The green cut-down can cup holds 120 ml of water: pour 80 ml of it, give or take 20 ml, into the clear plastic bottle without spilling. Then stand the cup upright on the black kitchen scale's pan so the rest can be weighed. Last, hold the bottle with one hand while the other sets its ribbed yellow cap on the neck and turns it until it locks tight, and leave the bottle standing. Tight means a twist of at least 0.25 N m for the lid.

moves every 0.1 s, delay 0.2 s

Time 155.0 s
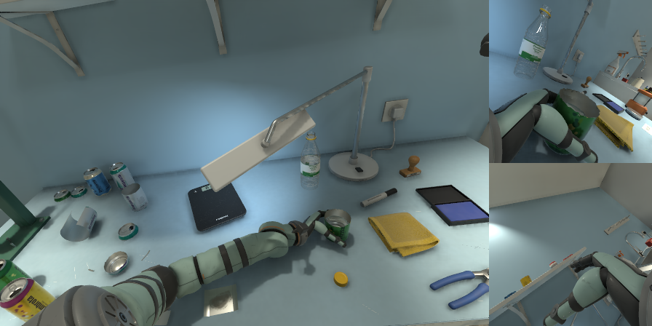C534 R541501291448487584583467546081t513490603i518589604m503590605e594569239 L547631357592531475474500403081t513510603i518411604m503411605e435611313

Lt500495500i500499500m500505500
Lt500495500m500505500
Lt500495500m500505500
Lt500494500m500505500
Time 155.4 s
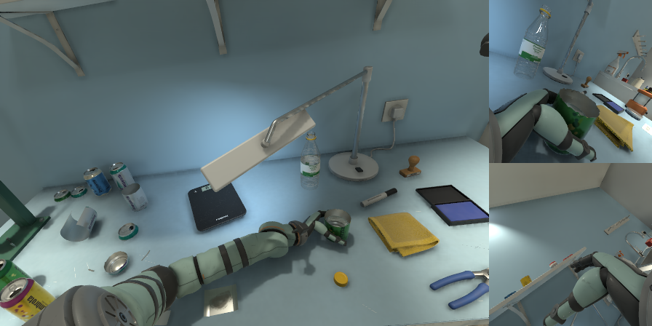C534 R541501291448487584583467546081t513490603i518589604m503590605e594569239 L547631357592531475474500403076t513504604i518414605m503417605e435611313

Lt500494500m500505500
Lt500495500m500505500
Lt500501500m500505500
Lm500505500
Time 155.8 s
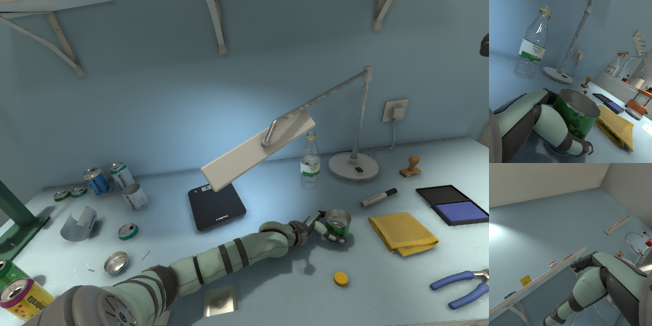C534 R541501291448487584583467546081t513490603i518589604m503590605e594569239 L547631357592531475474500403068t513498604i518413605m504423605e435611313

Lm500505500
Lt500497500i500501500m499500500
Lt500492500i500503501m500500499
Lt500488501i500506502m500501500
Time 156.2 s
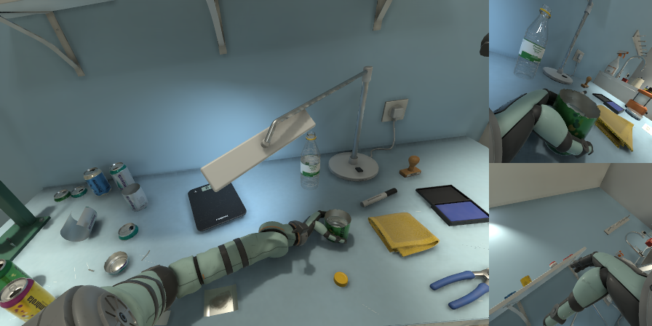C534 R541501291448487584583467546081t513490603i518589604m503590605e594569239 L547631357592531475474500403066t513499604i518413605m504428605e435611313

Lm500504500
Lt500491500i500506502m500506500
hold
hold
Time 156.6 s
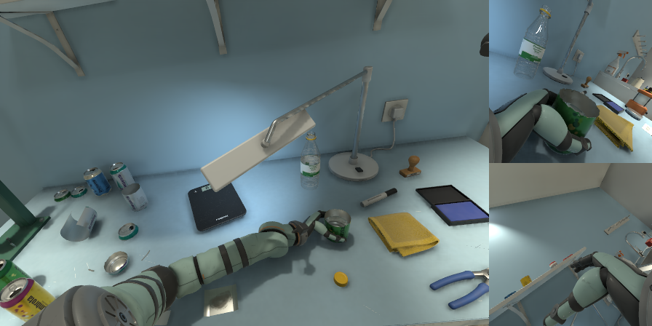C534 R541501291448487584583467546081t513490603i518589604m503590605e594569239 L547631357592531475474500403061t513494605i518415606m503427605e435611313

hold
hold
hold
hold
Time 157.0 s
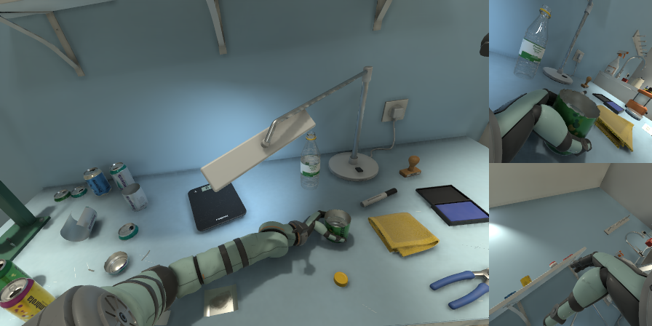C534 R541501291448487584583467546081t513490603i518589604m503590605e594569239 L547631357592531475474500403060t513495604i518417606m503429605e435611313

hold
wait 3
Lt500490500i500502500m500503499
hold
hold
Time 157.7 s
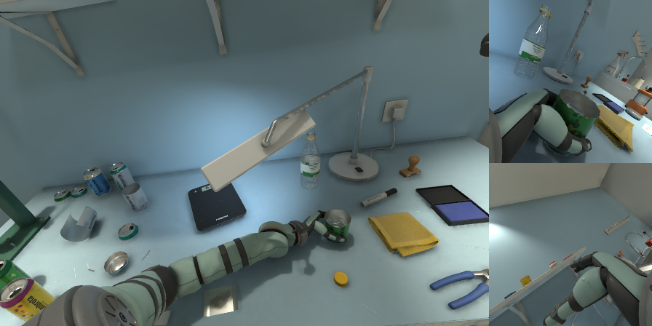C534 R541501291448487584583467546081t513490603i518589604m503590605e594569239 L547631357592531475474500403060t513495604i518417606m503429605e435611313

L499492501
L497486505
L492480515500498500500
L487478525500496500500
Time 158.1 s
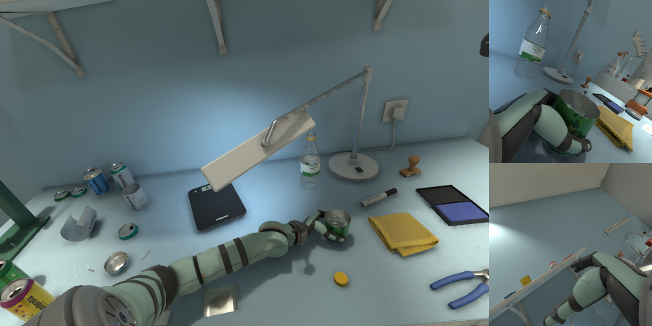C534 R541501291448487584583467546081t513490603i518589604m503590605e594569239 L546629358592531475474500403060t512495604i518417606m503429605e434610314

L482481532501495500500e492480516
L478486535500494500500e491480515
L475491536500492500500e492484511
L474494535500492500500e493488507
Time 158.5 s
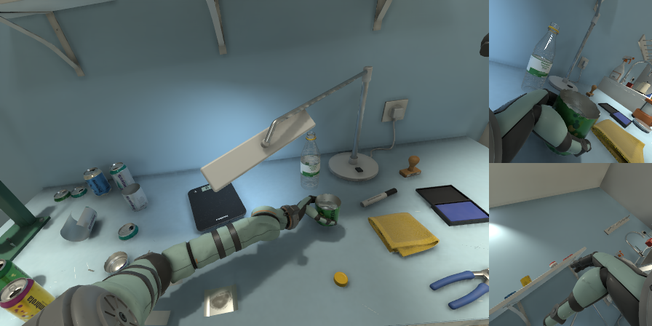C534 R541501291448487584583467546081t513490603i518589604m503590605e594569239 L540622370593531481480500402060t512495604i518417606m503429605e430602320

L473496534501491500500e494492504
L472499533501490500500e496496502
L472500532500489500500
L472499533500488501500
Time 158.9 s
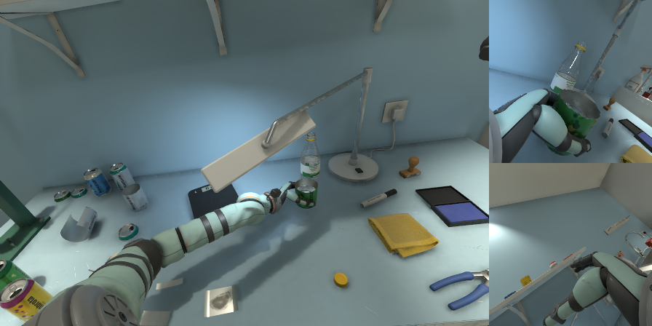C534 R541501291448487584583467546081t513490603i518589604m503590605e594569239 L528621386595531493492500400060t512495604i518417606m503429605e426599322

L474496533501487501500
L478491533502485501500
L485483533502484502500t502490500i499502500m500503500
L494475533503485502500
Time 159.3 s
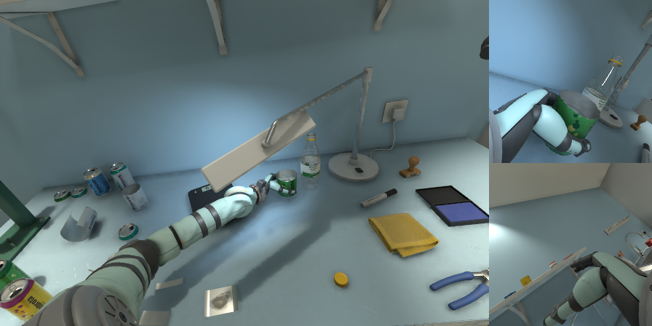C534 R541501291448487584583467546081t513490603i518589604m503590605e594569239 L516620402594531510510501401060t512495604i518417606m503429605e428602320

L503469530504487502500
L511465526504489503500
L516463523505491504500
L519462521505492504500
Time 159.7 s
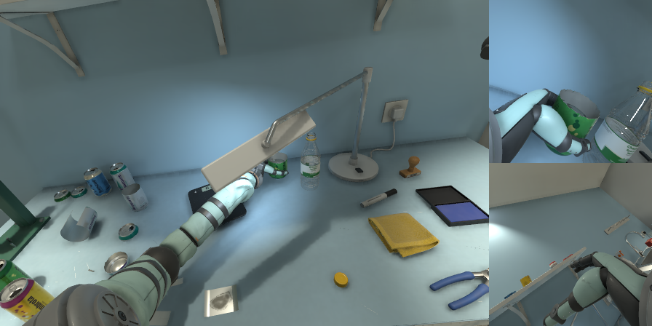C534 R541501291448487584583467546081t513490603i518589604m503590605e594569239 L514610417589533530530506405060t513495604i517417606m503429605e442605322

L522462517506493505500e537486514
L523464513508494507500
L522471506508496507500
L518479500507498507500
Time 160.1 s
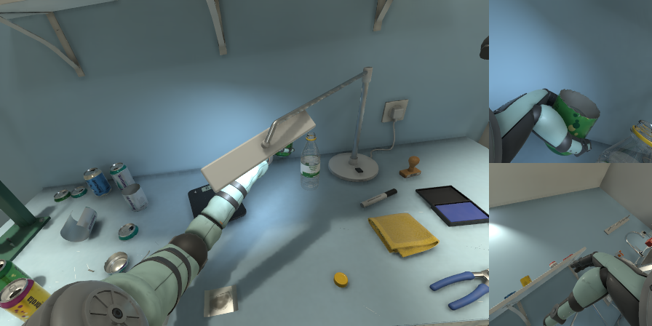C534 R541501291448487584583467546081t513490603i518589604m503590605e594569239 L522595427583536542539516409060t513495604i517417606m503429605e456600328

L512488497506499505500t500489500i501504501
L506493496504499503500
hold
hold
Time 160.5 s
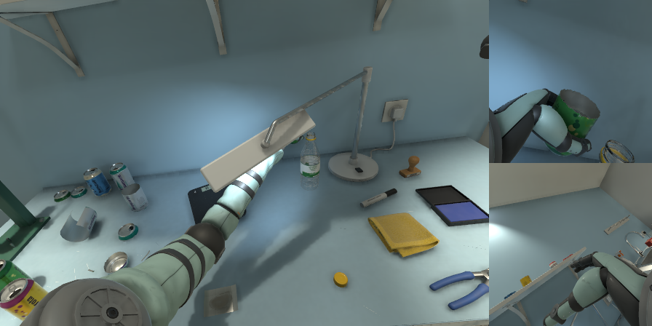C534 R541501291448487584583467546081t513490603i518589604m503590605e593569239 L528588428578539549540528413059t512495604i517418606m503429605e462598328

L500498498
hold
hold
hold
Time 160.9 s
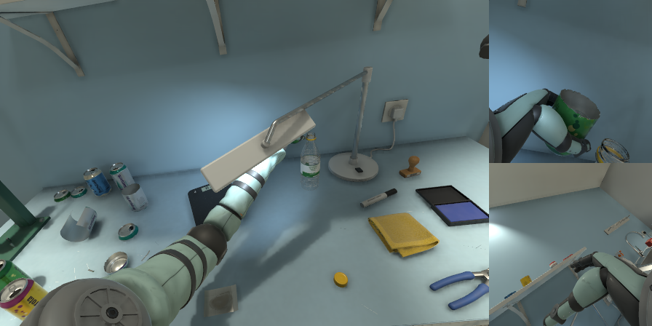C534 R541501291448487584583467546081t513490603i518589604m503590605e594569239 L529588428578539549540529413059t512495604i518418606m503429605e462598328

hold
L500497498
hold
hold
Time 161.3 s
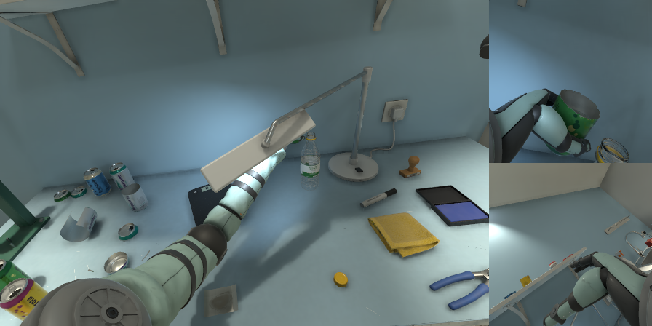C534 R541501291448487584583467546081t513490603i518589604m503590605e593569239 L528588428578539549540529413059t512495604i518418606m503429605e462598328

hold
hold
hold
hold
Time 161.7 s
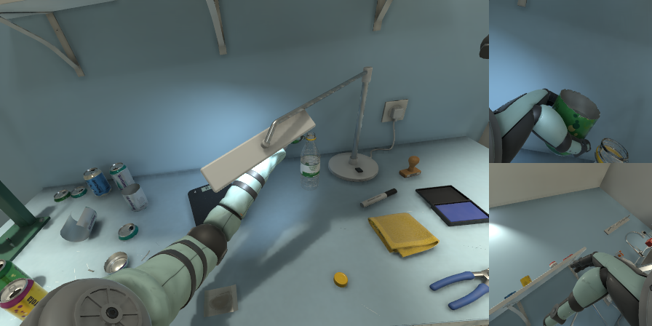C534 R541501291448487584583467546081t513490603i518589604m503590605e593569239 L529588428578539549540529413059t512495604i518418606m503429605e462598328

hold
hold
hold
hold
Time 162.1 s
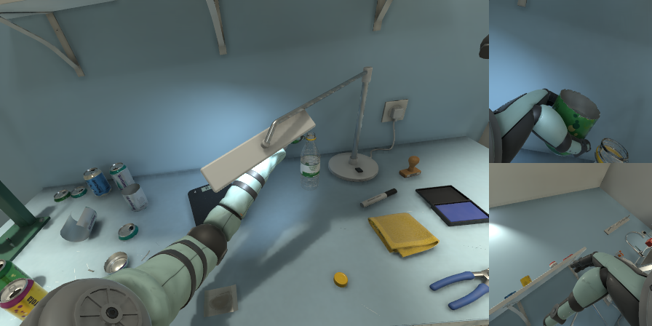C534 R541501291448487584583467546081t513490603i518589604m503590605e593569239 L529588428578539549540529413059t512495604i518418606m503429605e463598328

L500496497503500503500
L501495497507500506500
L502495497509501508500
L503495498509501508500
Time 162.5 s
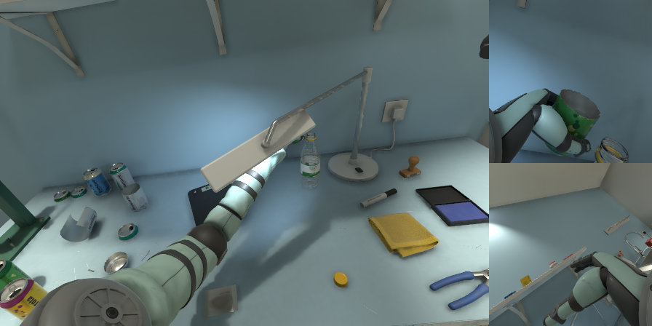C534 R541501291448487584583467546081t513490603i518589604m503590605e593569239 L529588428576540550539533414059t512495604i518418606m503429605e462599328

L502494498509500509500
L502494497510500509500
L502494497510500509500
L502494497509500509500
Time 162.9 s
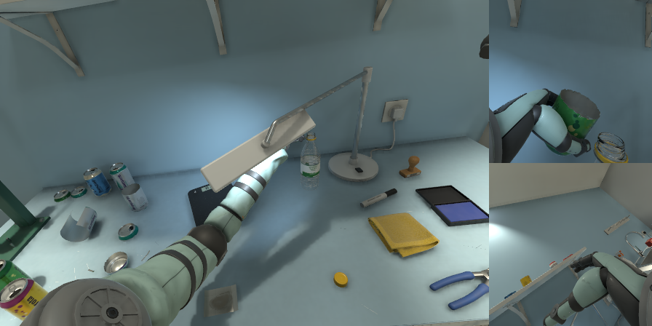C534 R541501291448487584583467546081t513490603i518589604m503590605e594569239 L530586428571543556533549419059t512495604i518418606m503429605e463599327

L502493497509500508500
L501493497508500507500
L501494497505500505500
L500495497503500503500
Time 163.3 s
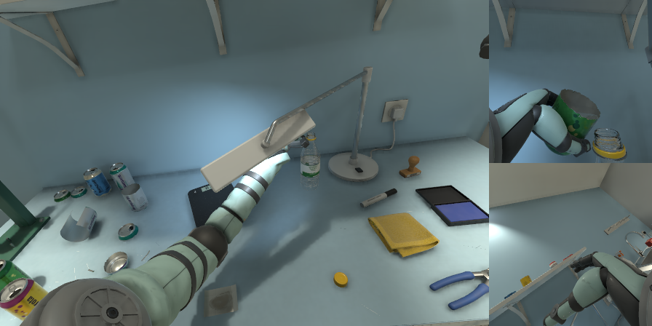C534 R541501291448487584583467546081t513490603i518589604m503590605e593569239 L530585427565544562526564427059t512495604i518418606m503429605e463599327

L500495497503500502500
L500495498503500502500
L501495498502501503500
L501496498502500503500
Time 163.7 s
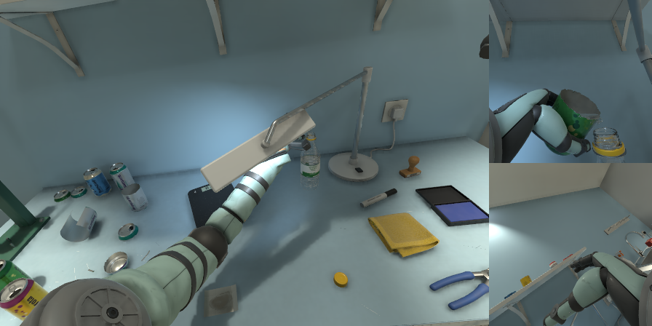C534 R541501291448487584583467546081t513490603i518589604m503590605e593569239 L531584427563544564523568431059t512495604i518418606m503429605e463599327

L500496497503500502500
L500496497503500502500
L500496498502500503500
L500496499502500503500
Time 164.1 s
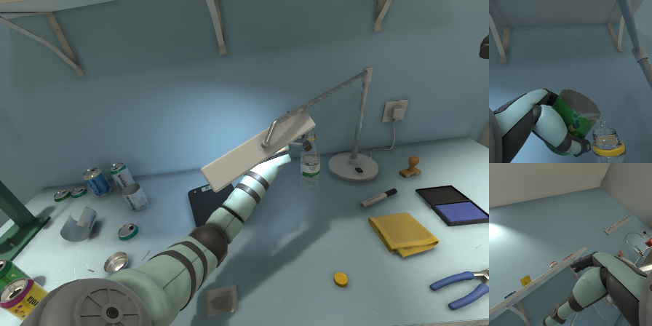C534 R541501291448487584583467546081t513490603i518589604m503590605e594569239 L531583427562544565520572433059t512495604i518418606m503429605e463599327

L499496498503500502500
L499497498503500502500
L500497498503500503500
L500496498503500503500
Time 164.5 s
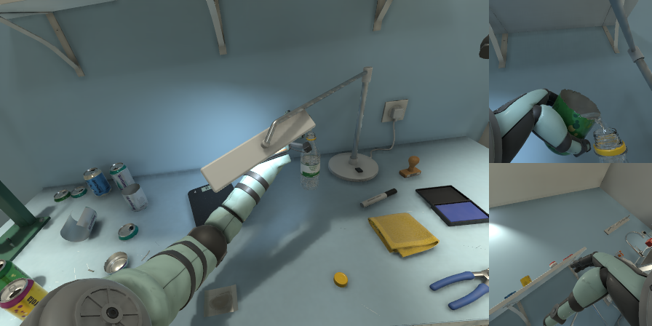C534 R541501291448487584583467546081t513490603i518589604m503590605e593569239 L531583427560544567517575436059t512495604i518418606m503429605e462599327

L500496498502500502500e499496502
L500496498502500502500
L500496498503500503500
L500496498503500503500
